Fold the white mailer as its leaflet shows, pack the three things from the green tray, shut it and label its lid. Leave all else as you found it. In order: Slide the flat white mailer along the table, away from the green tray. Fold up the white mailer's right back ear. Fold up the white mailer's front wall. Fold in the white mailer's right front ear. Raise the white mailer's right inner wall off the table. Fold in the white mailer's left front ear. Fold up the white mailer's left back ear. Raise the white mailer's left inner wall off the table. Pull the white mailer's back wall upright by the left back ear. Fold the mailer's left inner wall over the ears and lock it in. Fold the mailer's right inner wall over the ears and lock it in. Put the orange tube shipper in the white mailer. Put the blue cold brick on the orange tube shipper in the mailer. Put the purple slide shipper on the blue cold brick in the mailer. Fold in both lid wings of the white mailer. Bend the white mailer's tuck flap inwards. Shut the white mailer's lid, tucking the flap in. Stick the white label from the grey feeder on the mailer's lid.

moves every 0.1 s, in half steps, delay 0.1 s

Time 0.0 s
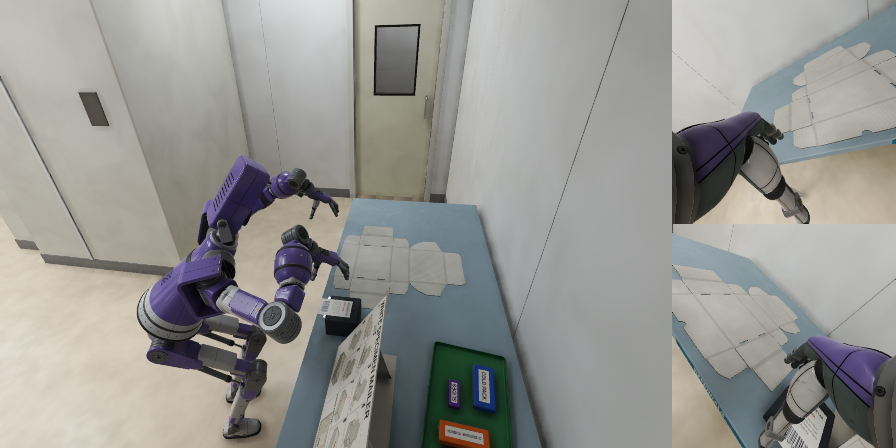C533 R483715492500600500598500517096t515488623i521606624m504606625r487607622e452689416 L476716599500600500402500483096t515512623i521394624m504394625r488393622e401708632

hold
R500496500 L500496500
R500488500e505504504 L500488500e503496497
R500476500e505500509 L500476500e505490493
R498468499e503490508 L498466499e503480493
R498460499e501480507 L498460499e503470493
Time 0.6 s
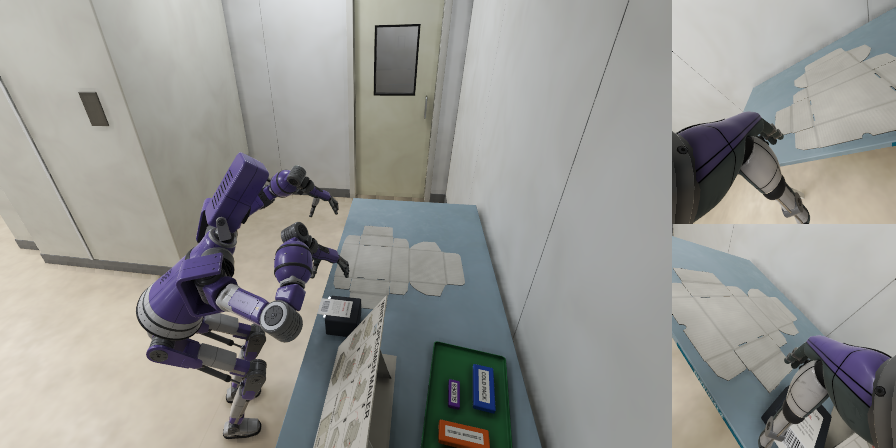C533 R483710492500600500598500517096t515488623i521606624m504606625r487607622e453689417 L476711599500600500402500483096t515512623i521394624m504394625r488393622e402705631

R500450500e501474509 L500450500e505464493
R500442500501500498500e502468512 L500440500501500498500e508458490
R500442500e502464512 L500440500e507458492
R500450500e501466509 L500452500e505462493
R500458500e500470506 L500460500e504466495
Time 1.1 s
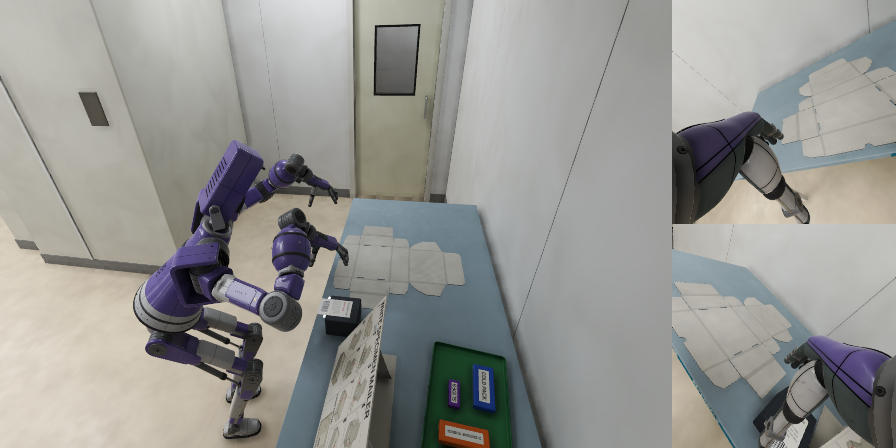C533 R483697492501600500598499517096t515488623i521606624m504606625r487607622e453682419 L476698599501600500402501483096t515512623i521394624m504394625r488393622e403697629

R500466500e498472506 L500466500e501468496
R500468500e498474506 L500466500e501470496
R500464500e500472506 L500464500e502468494
R500462500e500470506 L500462500e502466494
R500464500e499470504 L500464500e500466496
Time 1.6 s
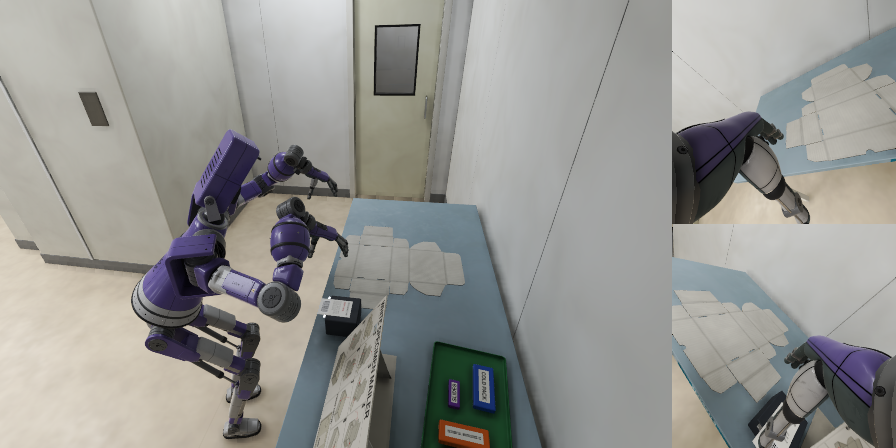C533 R483688492501600500598499517096t515488623i521606624m504606625r487607622e453675420 L476688599501600500402501483096t515512623i521394624m504394625r488393622e404688628

R500464500e497468503 L500464500e500466496
R500464500e497468503 L500464500e500466496
R500458500e498468506 L500458500e500462494
R500454500e497464507 L500454500e498458495
R500454500e496460505 L500452500e498456495
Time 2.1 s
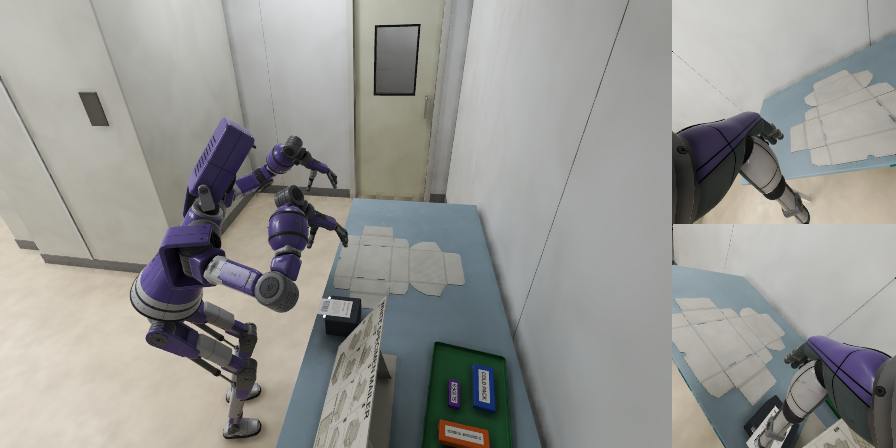C533 R483676492501600501598499517096t515488623i521606624m504606625r487607622e452665422 L476677599501600500402501483096t515512623i521394624m504394625r488393622e404677626

R500458500e494462504 L500458500e498460495
R500458500e494464504 L500460500e496462494
R500458500e492464503 L500458500e494458493
R500458500e491462505 L500456500e494456493
R500462500e491466507 L500462500e495460491
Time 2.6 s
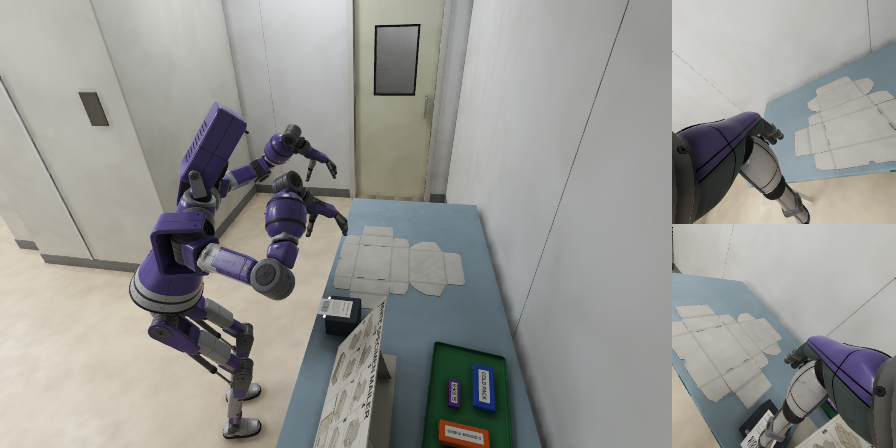C533 R483666492501600500598499517096t515488623i521606624m504606625r487607622e450657423 L476666599501600500402501483096t515512623i521394624m504394625r488393622e403668625

R500470500e488472504 L500470500e490464492
R502480501e486478503 L502480501e489470491
R502494501499500502500e491494505 L503496499499500502500e494486493
R502502501e500506506 L503504499e500500496
hold
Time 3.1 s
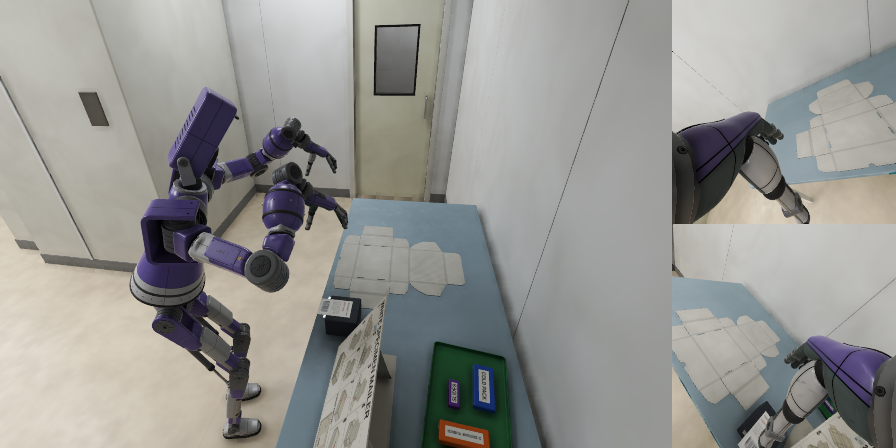C533 R483661492500600500598500517096t515488623i521606624m504606625r487607622e447650424 L476662599500600500402500483096t515512623i521394624m504394625r488393622e401660623

hold
hold
hold
B500501500
B501503498
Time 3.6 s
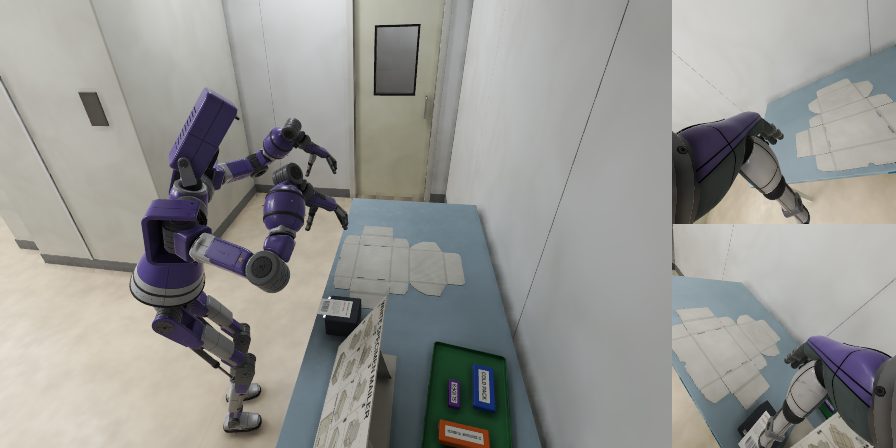C533 R483661492500600500598500517096t515488623i521606624m504606625r487607622e448652424 L476662599500600500402500483096t515512623i521394624m504394625r488393622e401660623

B503507496
B505511493
B506514492
B508517490
B509521488
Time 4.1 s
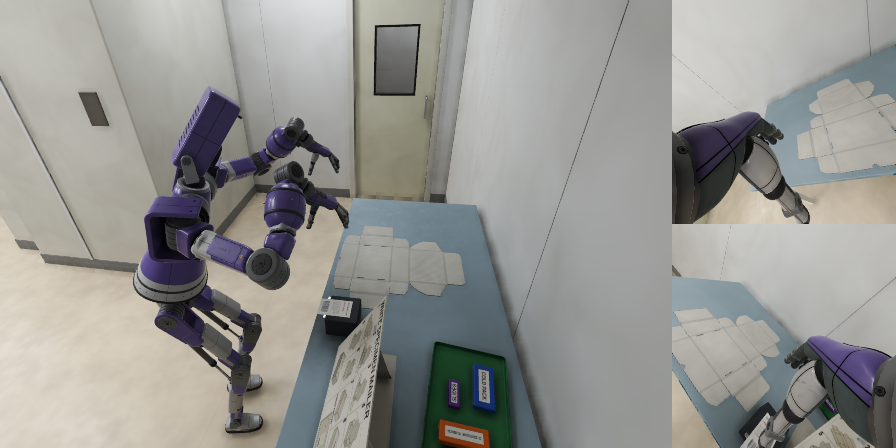C533 R484661495500600500599500515096t515488623i521606624m504606625r487607622e447651427 L480662601500600500401500485096t515512623i521394624m504394625r488393622e404660626

B511524485
B512526484
B513529482
B514532481
B515534480
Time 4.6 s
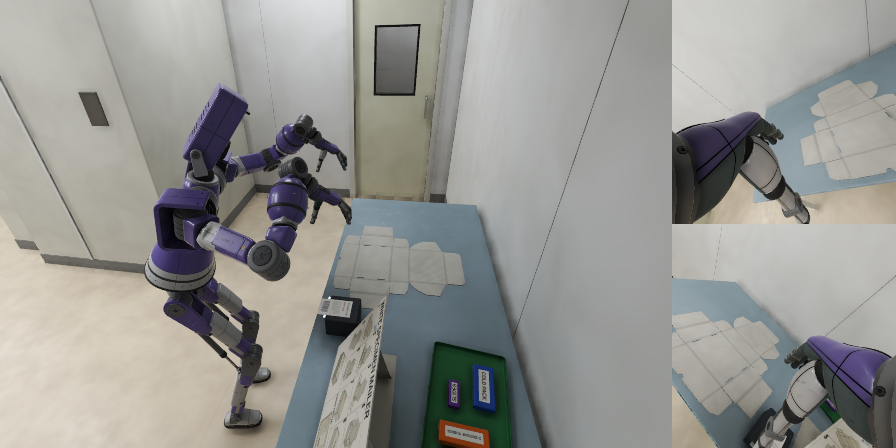C533 R487661502500600500600500510096t515488623i521606624m504606625r487607622e447651436 L489662609500600500400500490096t515512623i521394624m504394625r488393622e414660637

B516536478
B517537478
B517538477
R500500500 B517539477
B518539476
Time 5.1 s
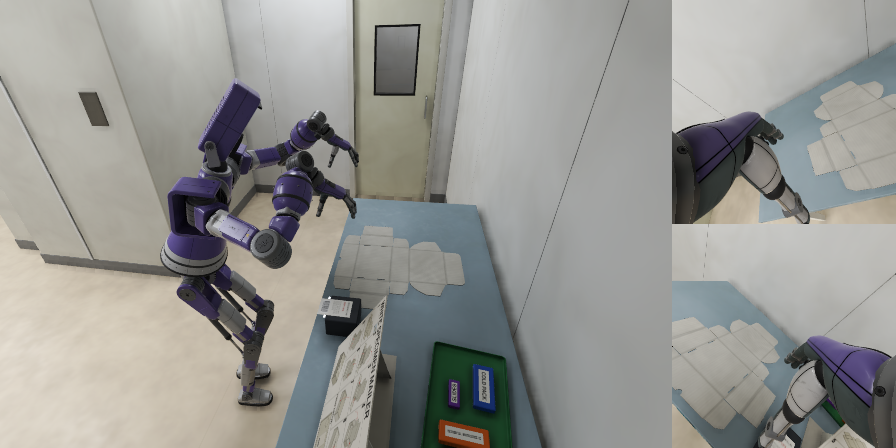C533 R493661513500600500600500501096t515488623i521606624m504606625r487607622e446651452 L503662619500600500400500499096t515512623i521394624m504394625r488393622e433660655

B519540475
B518540476
B518539476
B518540476
B517538477
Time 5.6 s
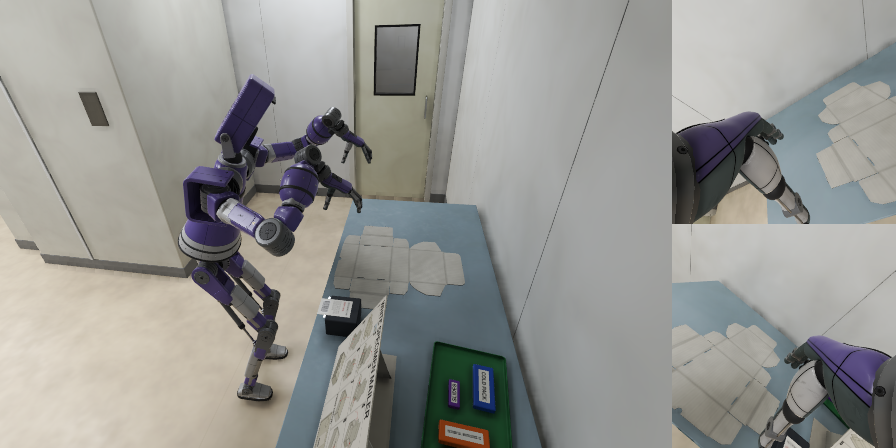C533 R498661522500600500600500493096t515488623i521606624m504606625r487607622e447651464 L517662627500600500400500507096t515512623i521394624m504394625r488393622e449660668

B516537478
B516534479
B515533480
B514530482
B512529483
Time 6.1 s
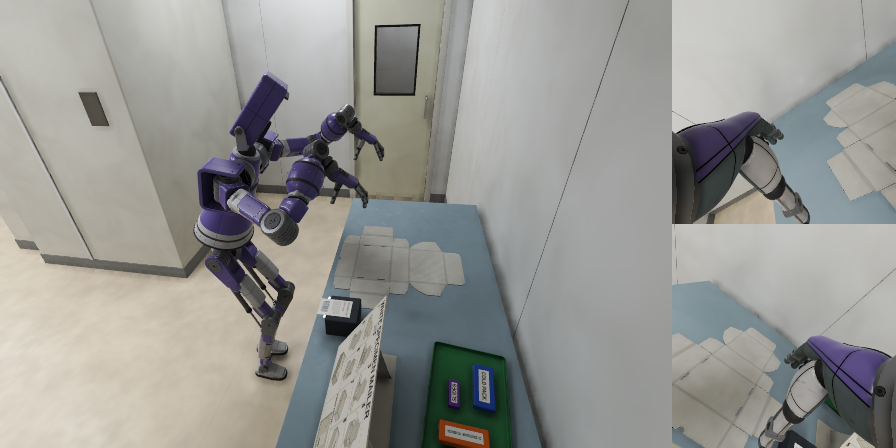C533 R505661532500600500599500484096t515488623i521606624m504606625r487607622e449651479 L533662635500600500401500516096t515512623i521394624m504394625r488393622e470660682

B511525485
B510523486
B509519488
B507516490
B505513493
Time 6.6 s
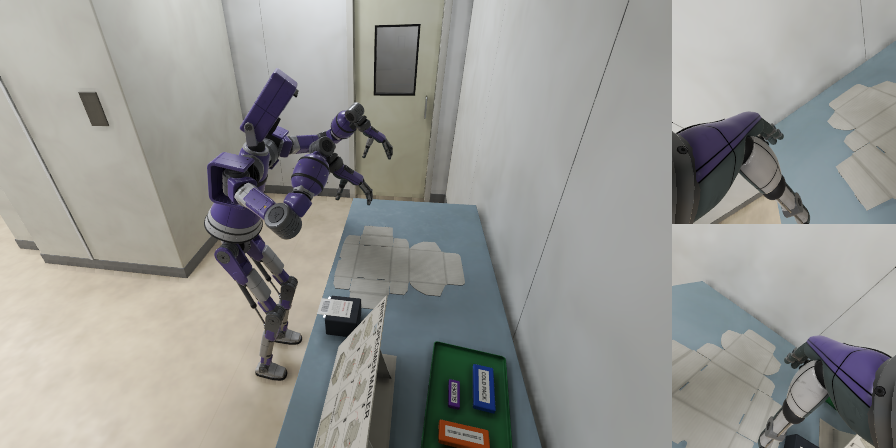C533 R509661537500600500598500480096t515488623i521606624m504606625r487607622e450651486 L541662638500600500402500520096t515512623i521394624m504394625r488393622e479660687

B504509495
B502505497
hold
hold
hold
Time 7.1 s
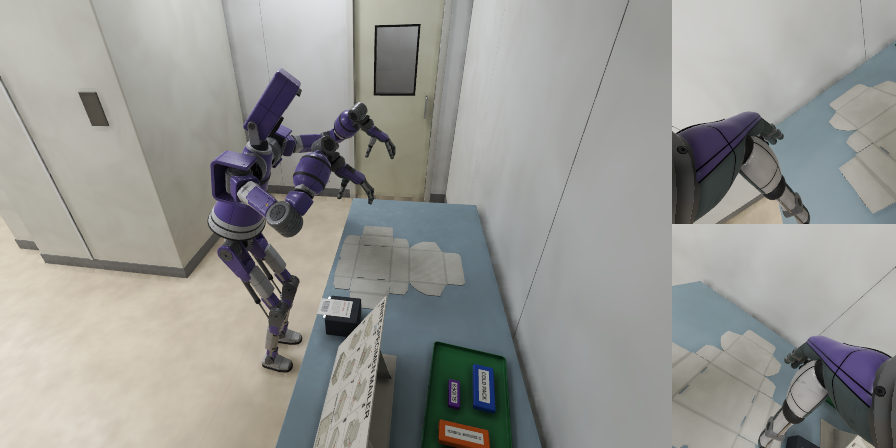C533 R510661538500600500598500479096t515488623i521606624m504606625r487607622e451651489 L544662639500600500402500521096t515512623i521394624m504394625r488393622e483660690

hold
hold
E496501
E481506
E461513
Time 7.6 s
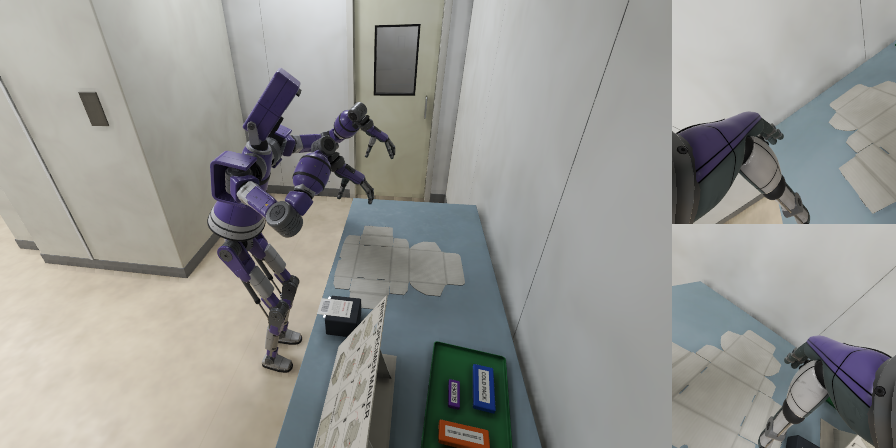C533 R510661538500600500598500479096t515488623i521606624m504606625r487607622e451651489 L544662639500600500402500521096t515512623i521394624m504394625r488393622e483660690

E450516
E458514
hold
hold
hold
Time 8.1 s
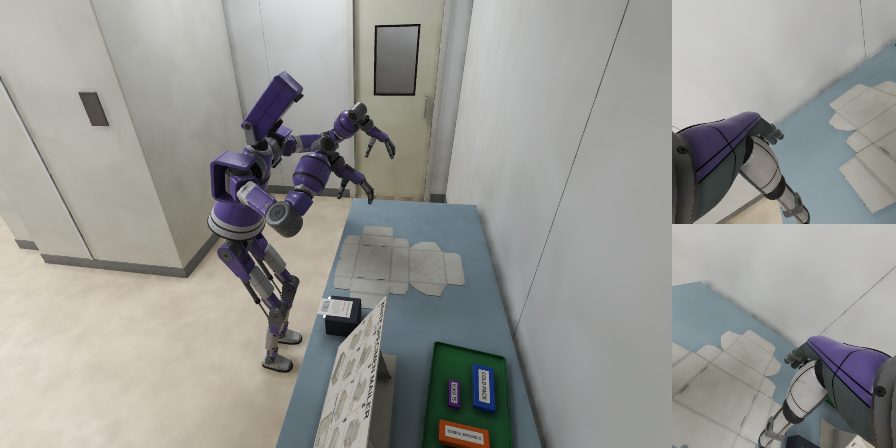C533 R510661538500600500598500479096t515488623i521606624m504606625r487607622e451651489 L544662639500600500402500521096t515512623i521394624m504394625r488393622e483660690

hold
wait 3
Ri499500500m500496500
Ri497500500m500476497r500484501
Ri496500500m501450480r500456492
Ri495500500m502446456r502439465
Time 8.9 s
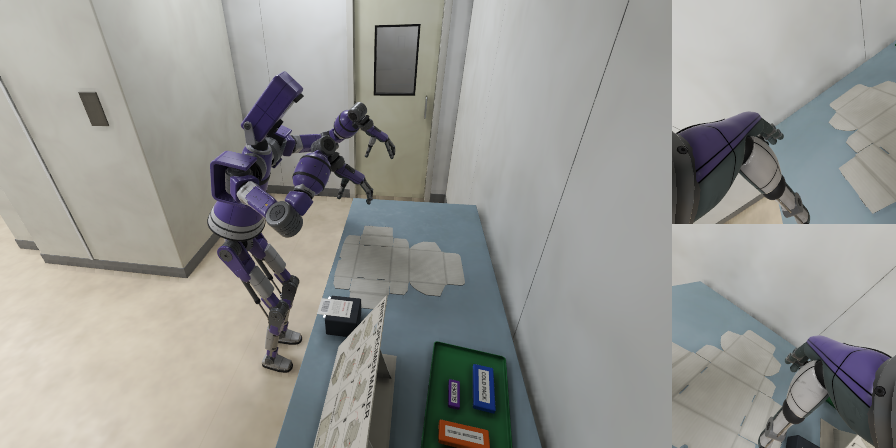C533 R510661538500600500598500479088t515488623i518605624m504577620r487585622e451651489 L544662639500600500402500521096t515512623i521394624m504394625r488393622e483660690

Rm502467457r503454448
Rm501489475
Rr501497481
Rm500499495r500499494
Rr500501496
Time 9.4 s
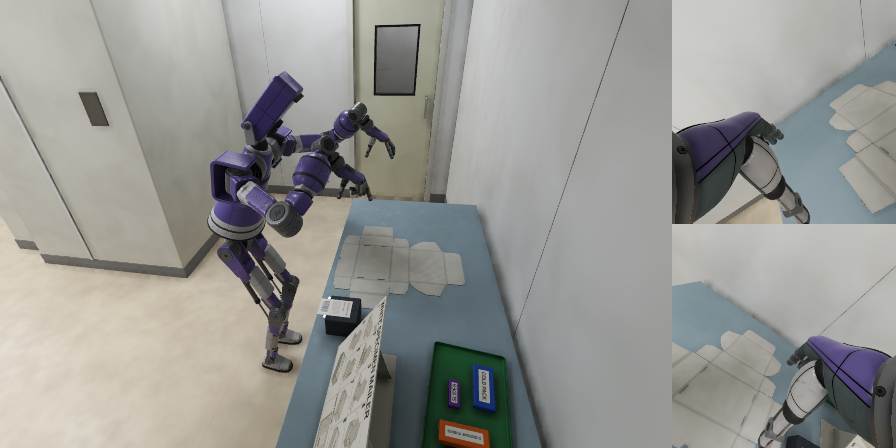C533 R510661538500600500598500479072t515488623i515605624m506544577r490539569e451651489 L544662639500600500402500521096t515512623i521394624m504394625r488393622e483660690

hold
hold
hold
R512536481500500502500t500503501i500491502e478502482 L504540483500500502500t500497501i500503501m500503500r500503500
R526574462t500509502i500486502e462516474 L511578465501500504500t500496501i500505501m500505500r500505500
R534596450501500504500t500511501i500484497e458534474 L512602452501500506500t500495501m500505500r500505500
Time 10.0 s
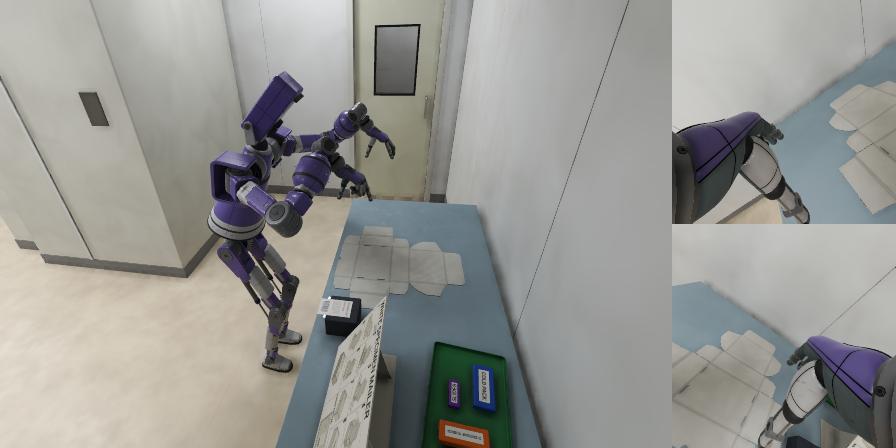C533 R511665536499600500598501479067t515489624i515600625m506543574r490540566e447653486 L544667637499600500402499521096t515511624i521396625m504395625r488395622e483664689

R534594452501498504500t500512500i500488492e466538483 L512596452501498504500i500502500m500501500r500504500
R533592454501498504500t500509497i500489485e471540490 L511598457501498504500t500492502i500504501m500502500
R531592454t500509492i500495491e474544495 L511598457501498504500t500499500i500501500m500502500
R531590452500500502500t500512484i500497492 L511596455501500504500t500495501i500503501
R533594452501500504500t501512491i500498500r500500499 L513600454501500504500t500491501i500505501m500503500
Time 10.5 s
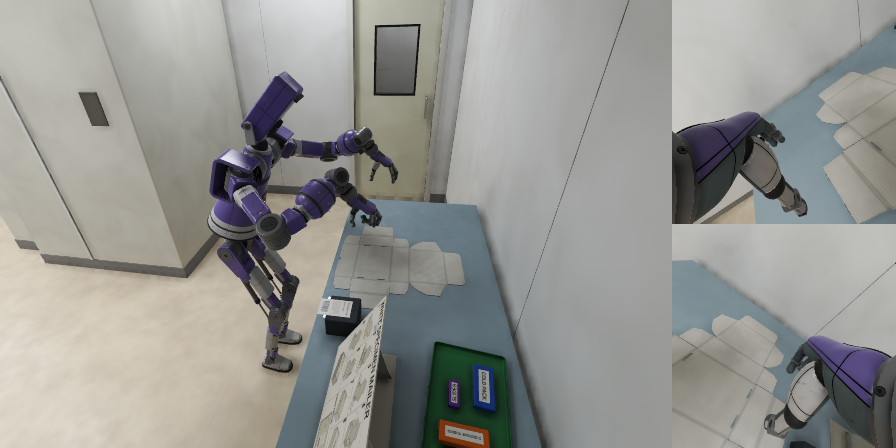C533 R520689524496600501598504480039t516508619i515580612m506543574r490540566e440663483 L547692625495600501402495520088t515504625i521402626m504400625r488400622e483675682

R533592454501500504500t500513500i502488494m500500498r500500497 L513596456501498504500t500502499i500499499m500501500
R533592456t500499499i501499497m501500500r500499500 L511598457501498504500i500497499
R531590456500498502500t499499498i500501500m500500501r500500501 L511594457m500499500
R531592454501498504500t500496494i499506500m500500501 L511596455501500504500
R533592454t500499495 L511596455501500504500
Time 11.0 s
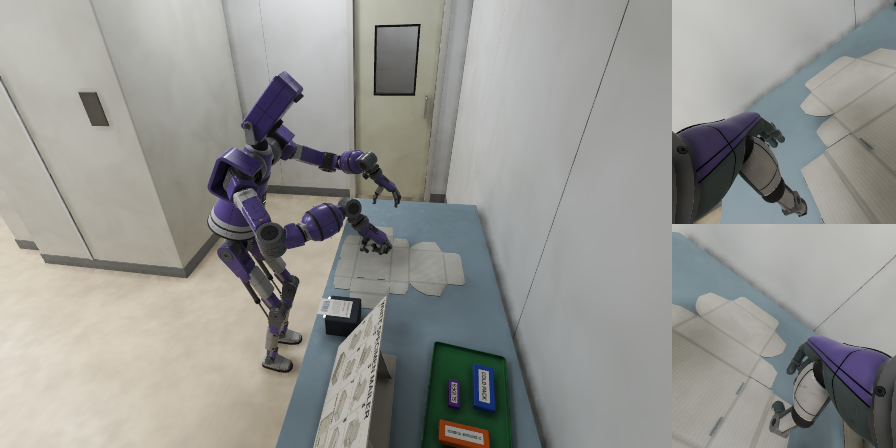C533 R528713512492600502598508481028t516517611i516577609m506543574r490540566e439671486 L550717614491600502402491519089t515505624i521401625m504401625r488400622e482685672

R533592454500500502500 L511590459501498504500t500501500
R533592454500500502500 L507558474
R531584456500500502500e526518527 L502522489
R519552475
hold
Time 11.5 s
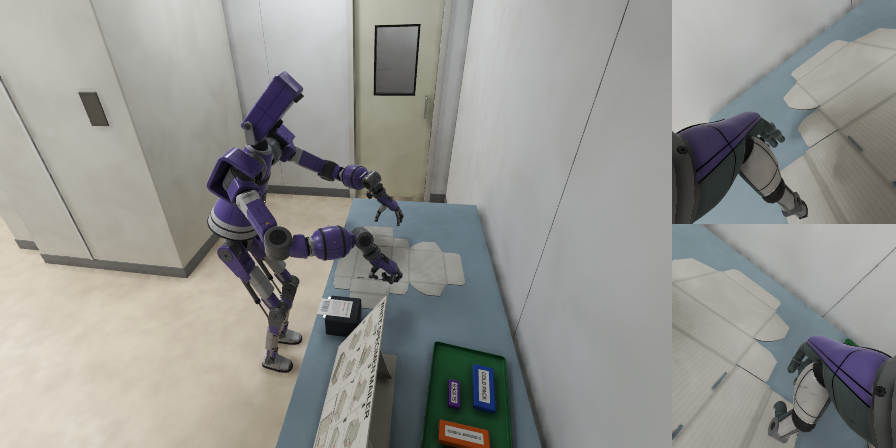C533 R536736500489599502598512481030t516516607i516578607m506543574r490540566e444677492 L552732607489599502402488518090t515506624i521400625m504401625r488400622e482690666

R500502500
hold
R500506500 L500506502
R500532502 L500532502
R499560504 L498560502e489514498
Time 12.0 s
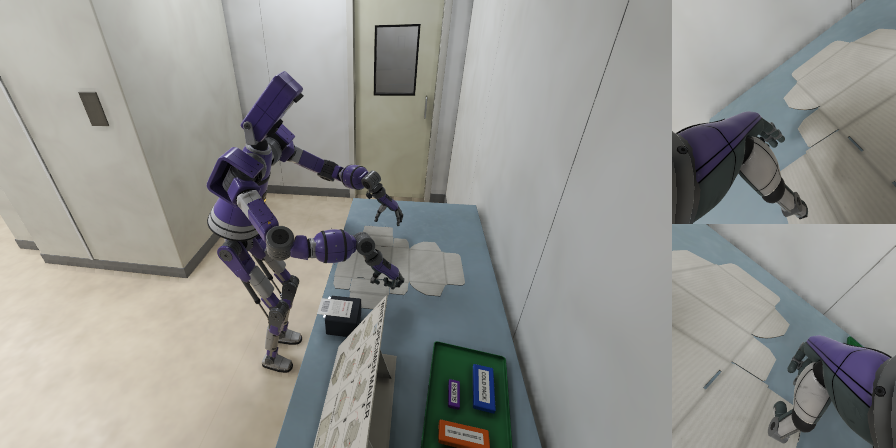C533 R536738499489599502598511481030t516516607i516578607m506543574r490540566e444678492 L552733607489599502402489518090t515506624i521400625m504401625r488400622e481690666

R499562504 L498562500
R500546502 L498546502
R500528502 L498530500
R498518502 L498520500
R498510500 L500510498
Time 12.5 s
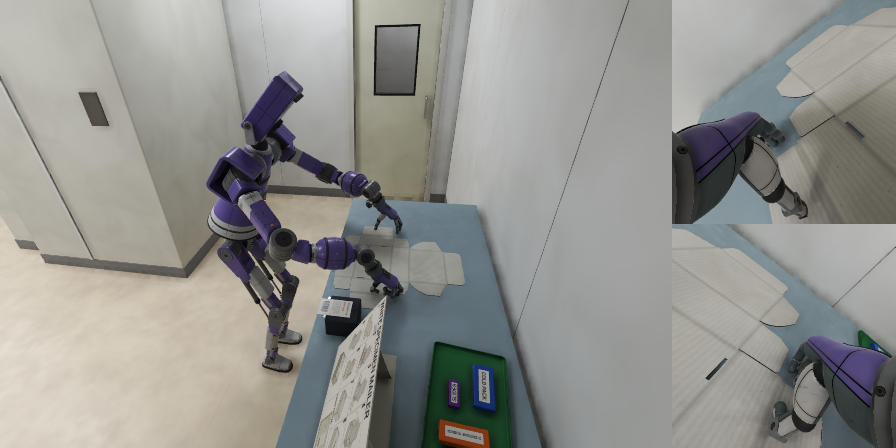C533 R536750500489599502598511481030t516516607i516578607m506543574r490540566e445682496 L551745607489599502402489518090t515506624i521400625m504401625r488400622e479693665

hold
hold
Ri500500501
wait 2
R500502502 L498502502500502502500m500499501
R494504511500506502500 L493504508500508502500m500498501
R489506523500514502500 L489506515500516502500
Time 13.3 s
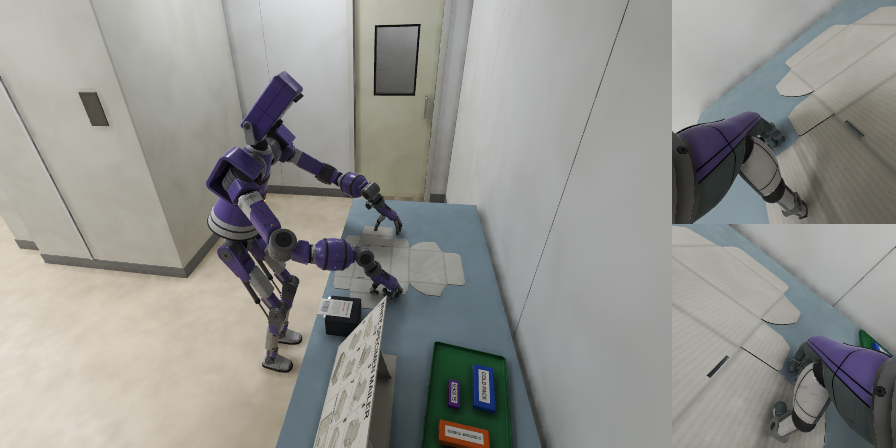C533 R536751500490599502598511481030t516516607i516578607m506543574r490540566e445683496 L551746607490599502402489519090t515506624i521400625m504401625r488400622e479693665

R483506534500524502500 L485506524501524504500
R482504539501530504500 L483504532501528506500
R482502541501532504500 L485504536501532506500m500504500
R484502540501534504500 L488502539501534506500
R484500538501536504500i500500501 L490502541501536506500m500505500
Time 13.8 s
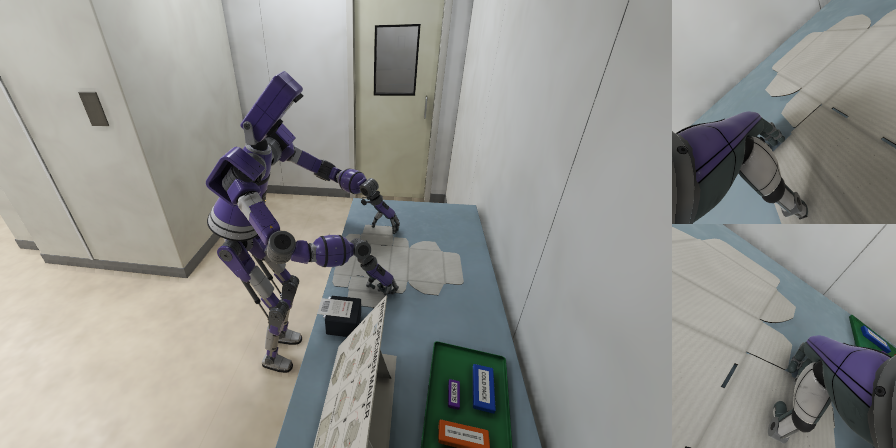C533 R532751509489599505590512459030t516516607i516579607m506543574r490540566e443686497 L548746614490599505410488542092t515506624i521400625m504398625r488400622e477691675

R485500536501536504500 L492500541501536504500m499504501
R487500536503538503500i500500501 L494500540503538503500
R489500535502536502500 L494498540503536503500i500501500
R489500533500536502500 L496498536503534503500
R489500533500534502500 L497500533501534504500
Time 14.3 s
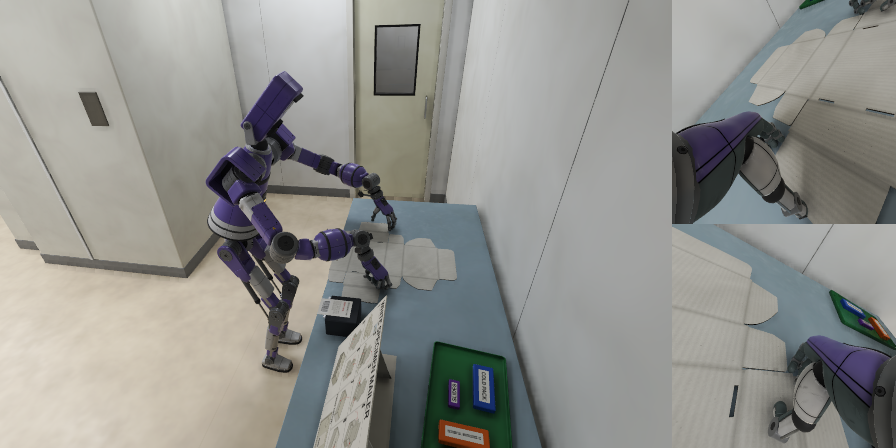C533 R529750517490599510574514434030t516516607i516579608m506543574r490540566e445689501 L546745623490599510426486566090t515506624i521400625m504401625r488400622e476687681

R490498531502532502500 L499500531500532502500
R492498528502532502500 L499502531502532502500
R491500526502532502500i500499500 L498500527502532502500
R491502526502530502500 L498500527502532502500m501500500
R491502526500530502500i500499499 L500500527502530502500
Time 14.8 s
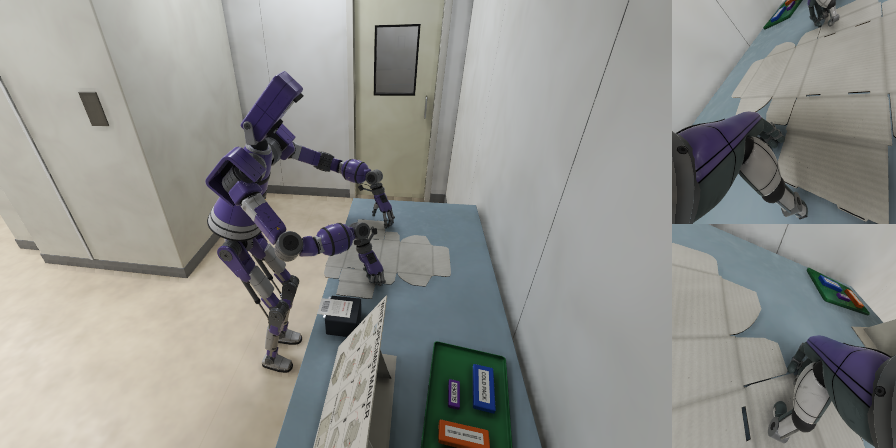C533 R526750525492599514551516416030t516516607i516579608m506543574r490540566e448692508 L546745631492599514449484584089t515506624i521401625m503402626r488400622e476684683

R493502524500528502500 L499500525502528502500
R495502515500518502500 L499500515502518502500m500499500
hold
R500500500
R500500500500500500500 L500500500500500500500
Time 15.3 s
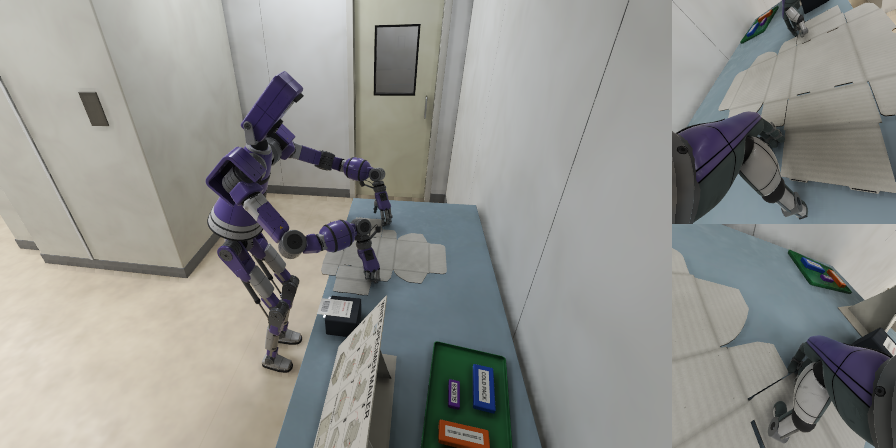C533 R525750530494599516534517408030t516516607i516578607m506543574r490540566e450694513 L546745636494598516466482592090t515506624i521401625m504401626r488400622e478683683

hold
hold
R502484500 L504484499
R506470499 L508468498
R510464498 L510464498
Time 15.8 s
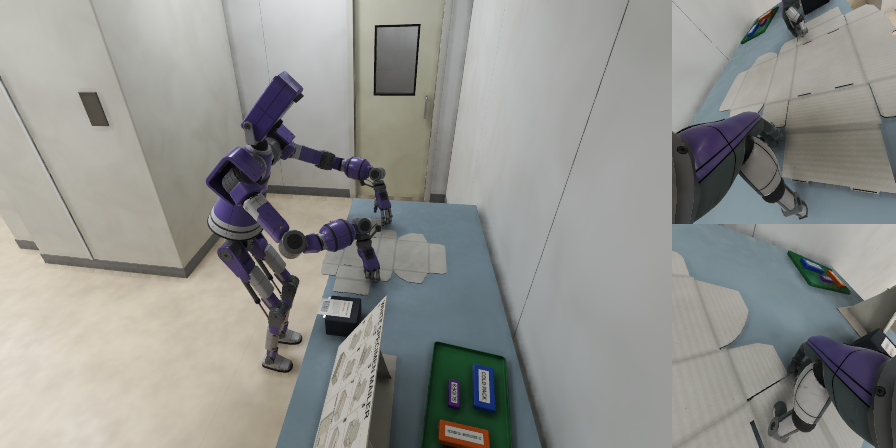C533 R525747530494599516534517408030t516516607i516578607m506543574r490540566e451693513 L546742636494598516466483592090t515506624i521401625m504401626r488400622e478682683

R513468495 L507472496
R525472484500504500500 L500486490500502500500
R531480475500508500500 L494496481498504500500
R524488480 L485500460496508499500
L479500441494510499500
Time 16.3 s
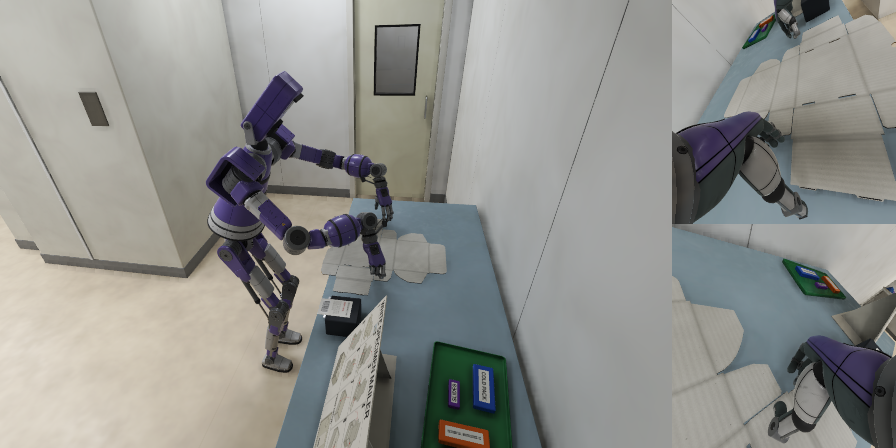C533 R531741526494599516531517406030t516516607i516578607m506543574r490540566e455690514 L546738632495599515468484594090t515506624i521401625m504401626r488400622e479681682

L473502422494514499500
L467504407491518498500
L464504399489520498500
L463504397489520498500
L463504395489520498500
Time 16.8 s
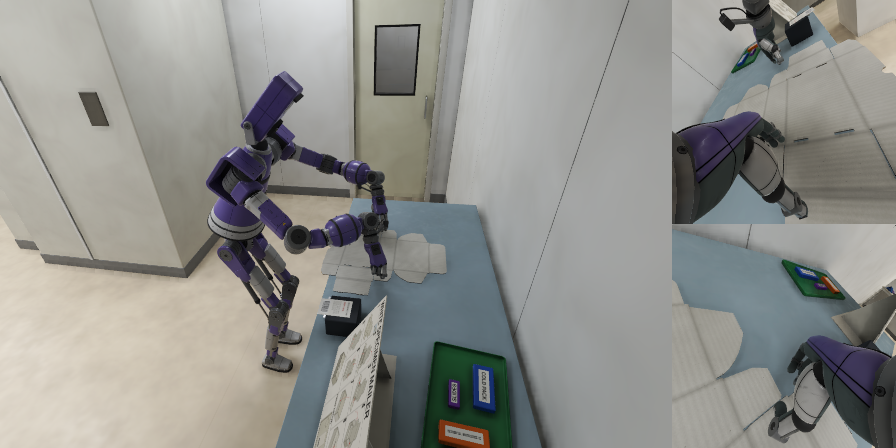C533 R531741526494599516531517406030t516516607i516578607m506543574r490540566e455690514 L538739610498600509482491598090t515506624i521401625m504401626r488400622e480685676

L464504401491518498500e511514457
L466506409492516500500
L473504422492514500500
L478506437494512499500
L485508458496508499500
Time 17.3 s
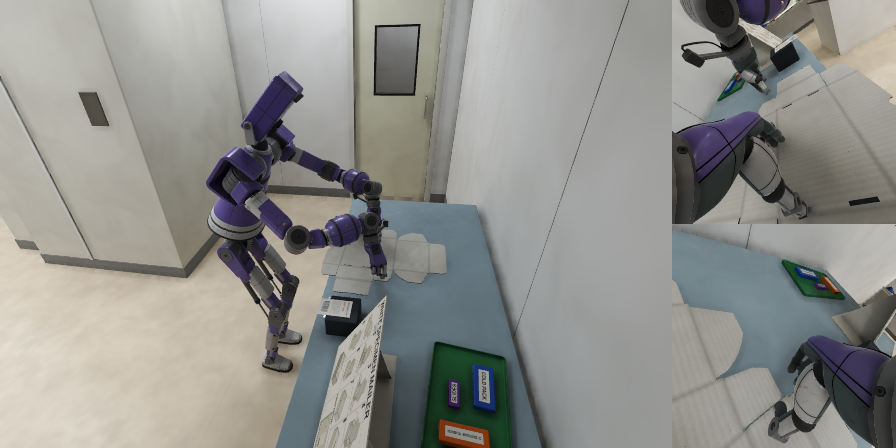C533 R531741526495599516531517406030t516516607i516578607m506543574r490540566e455690514 L530740585500600501497499600090t515506624i521401625m504401626r488400622e483690663

L491510477
L496514493
L500518500
L500524502
L500528500
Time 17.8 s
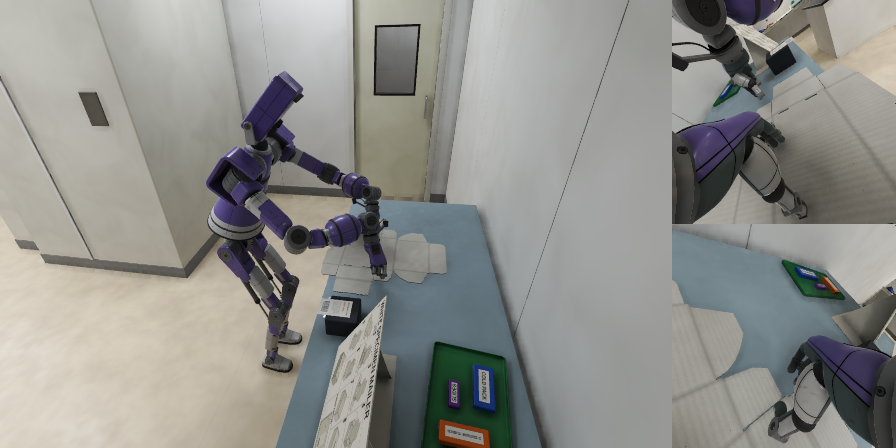C533 R531741526495599516531517406030t516516607i516578607m506543574r490540566e455690514 L529743582500600500499500600090t515506624i521401625m504401626r488400622e482692661

L500528500
L500518500
hold
L500510502
Lm499499500
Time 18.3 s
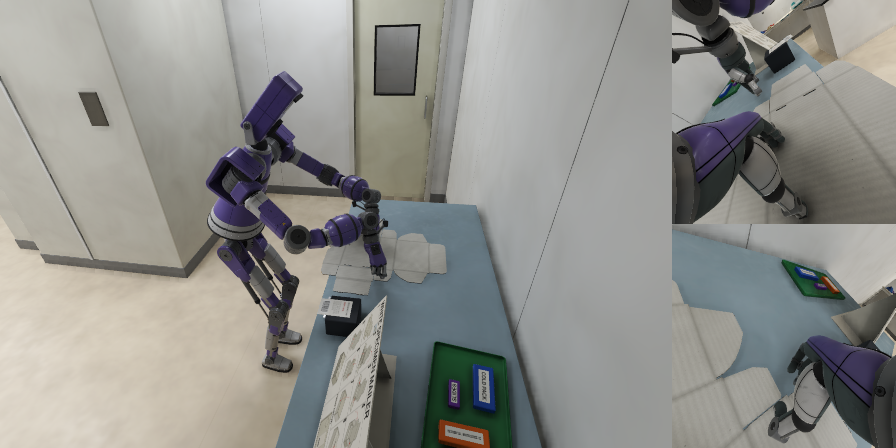C533 R531741526495599516531517406030t516516607i516578607m506543574r490540566e455690514 L529747582500600499499501600090t515506624i521401625m505401625r488400622e481693660

hold
Lm498498501
R502500500
R504500499
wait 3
L500512502m498497501
L500518502
L500522502t499499500
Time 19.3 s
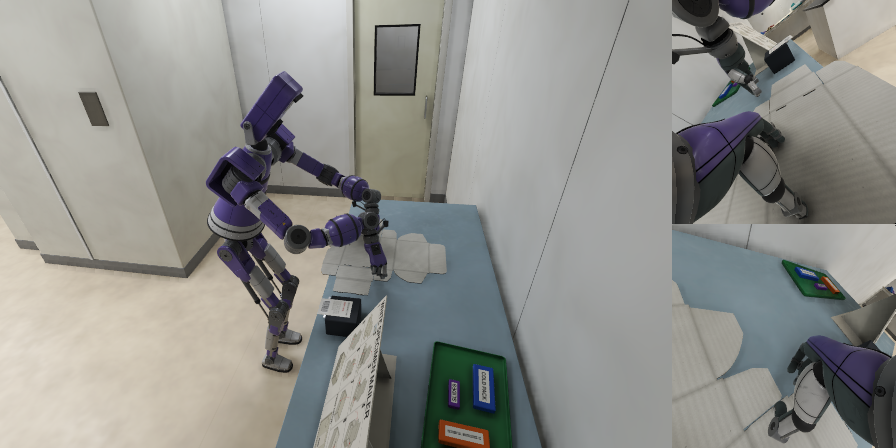C533 R531741526495599516531517406030t516516607i516578607m506543574r490540566e455690514 L529747582500600498499502600090t515506624i521401625m504402625r488400622e481693660

L500524502504500501500
Lt499498501m498496501
L501526504
Lt499497501m497494502
hold
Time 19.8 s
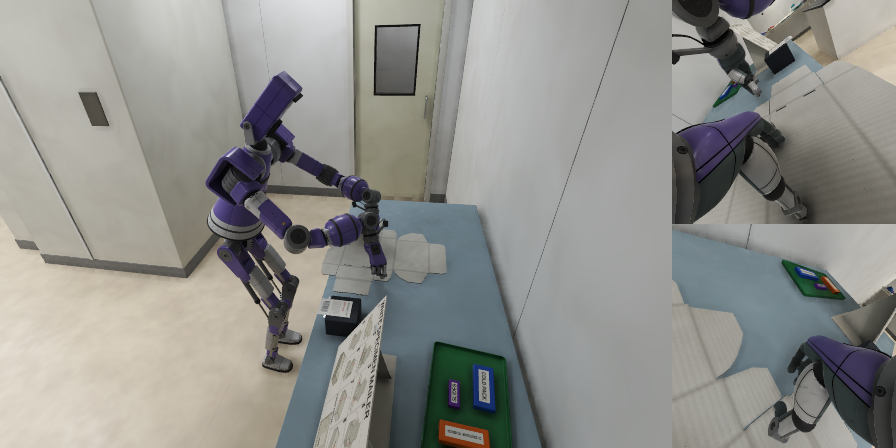C533 R531741526495599516531517406030t516516607i516578607m506543574r490540566e455690514 L529747582501600498500502600090t515507624i521401625m504403625r488400622e481693659

Lt499497501
Lm497493501
Lt499497500
R504516499 Lt499497500m497492501
R504540499500504500500
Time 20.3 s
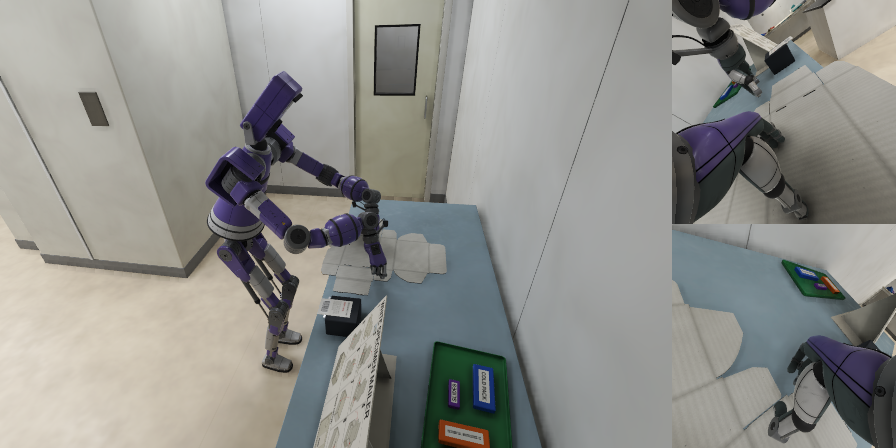C533 R531742526495599516531517406030t516516607i516578607m506543574r490540566e455690514 L529747582501600498500502600090t515507624i521401625m504402625r488400622e481693659

R502552502
R502540502 Lt499496501m497492501
R502526502 Lm496491501
R504516501
R504510501
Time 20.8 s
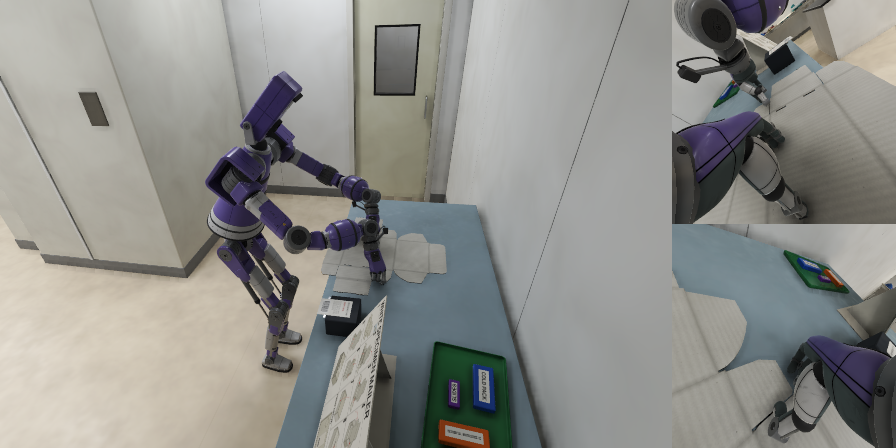C533 R531750526495599516529517406030t516516607i516578607m506543574r490540566e455692517 L529747582501600498500502600090t515506624i521401625m504402625r488400622e481693660

L500526502t498496500
R504504501 Lm496490500
R505504503i500501501
R506504509e506496501
R505504515 Lt499495501
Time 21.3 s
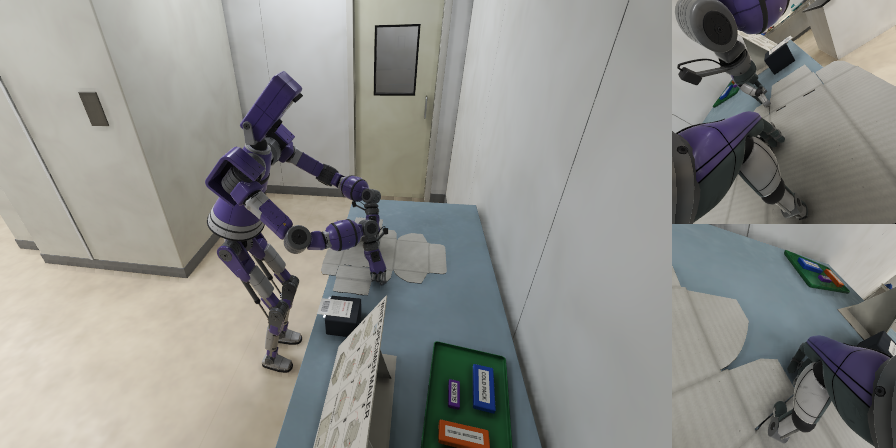C533 R532751527495599516529517406030t516516607i516578607m506543574r490540566e455692518 L529747582501600498499502600092t515507624i521401625m503398625r488400622e481693659

R506504517
R505504513 Lm499495501
R506504509502500502500i500500501 Lm499497501
Lt498494501m500499501
R505498505i500498501
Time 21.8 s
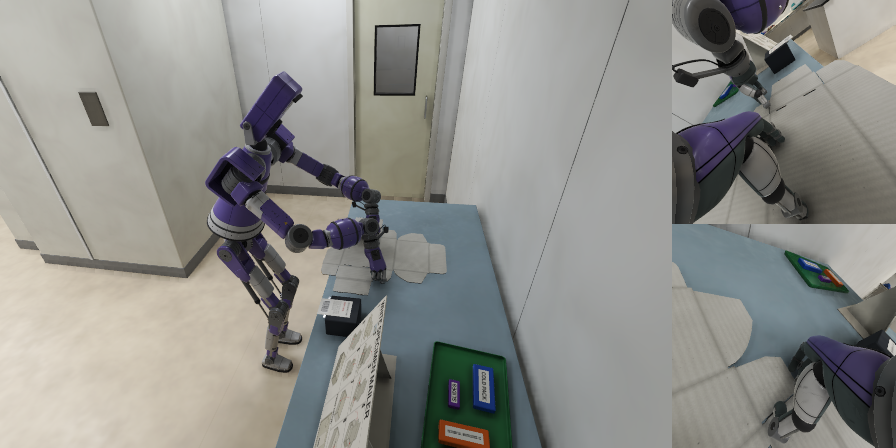C533 R532750529495599516528517406031t516516607i516581608m506543574r490540566e456692519 L529747582501600498499502600093t515507624i521401625m502396625r488400622e481694659

R505488505 Lm501500501
R506474507i501496500 Lt498493502m501501502
R507462513 Lm501502502
R509456521i501495499 Lt497492502m501503502
R511454532i501494498 Lt498494501m501500501
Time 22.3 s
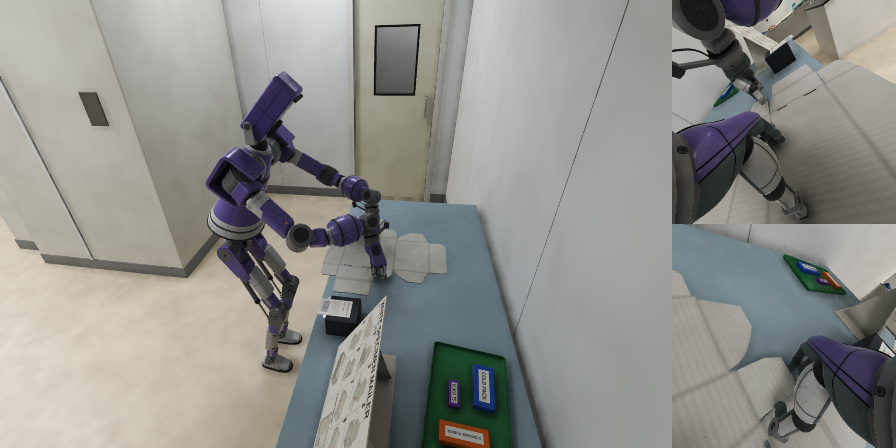C533 R532743531495599516528517406032t516516607i515582609m506543574r490540566e457690518 L529747582501600498499502600093t516507625i521401625m503397625r488400622e481694660

R514456544502494500500i501493498 L497526505t499491502i500504501m501502501
R514462556502486500500i501492498 Lt499485502i500508501m501504500
R511474559502476500500i501491499 L497528505t500480503i500510502m501506501
R507490552502466502500i501493500 Lt500480502
R502504538501462504500e499498494 Lt500482502i500507501
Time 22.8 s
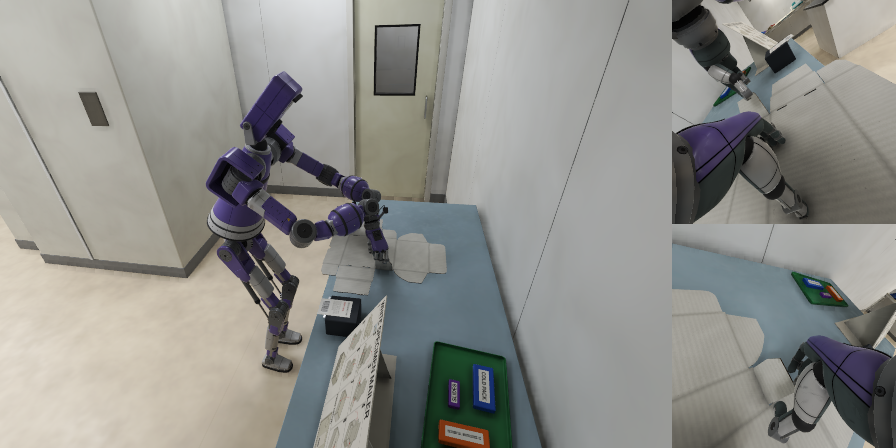C533 R534733542494599515541516410028t516516607i517574605m506543574r490540566e461688521 L529747582501600498499502600090t516506625i521404626m503396625r488400622e481693659

R497510525501464504500i500499502e495498487 Lt499482502
R496512517502466502500i499501503 Lt499481502i500508501
R497512515502466502500i499503504
R496512511501466504500i499505504 Lt499484502i500506501
R500508510500466502500i499505502 Lt499486502i500505501m501505501
